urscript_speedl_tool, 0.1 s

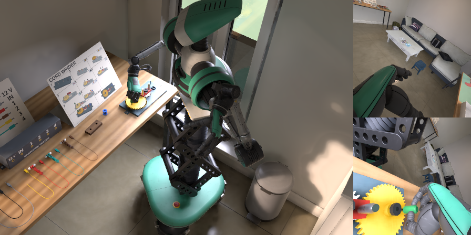R -136 1547 1608, -31 93 -17, 43 -3 -90, 5, tips 18 32 107, 18 60 109, 7 45 63, -10 43 56, -22 42 51. L 135 1044 903, -81 53 -24, -37 -15 92, 96, tips 15 12 123, 21 -106 124, 4 -106 125, -13 -107 122, -28 -104 102. Base. Camera 1613, 6 72 69, 100 -8 0

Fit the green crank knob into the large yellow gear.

speedl(in_tool([0.013, -0.002, 0.035, 0.03, 0.03, -0.01]), a=5) # right
rq_move(255) # right
set_thumb([0.000, 0.000, 0.000]) # right
set_index([0.000, 0.000, 0.000]) # right
set_middle([0.000, 0.000, 0.000]) # right
set_ring([0.000, 0.000, 0.000]) # right
set_little([0.000, 0.000, 0.000]) # right
speedl(in_tool([0.000, 0.000, 0.000, 0.00, 0.00, 0.00]), a=5) # left
rq_move(0) # left
set_thumb([0.000, 0.000, 0.000]) # left
set_index([0.000, 0.000, 0.000]) # left
set_middle([0.000, 0.000, 0.000]) # left
set_ring([0.000, 0.000, 0.000]) # left
set_little([0.000, 0.000, 0.000]) # left
set_base([0.000, 0.000, 0.00])
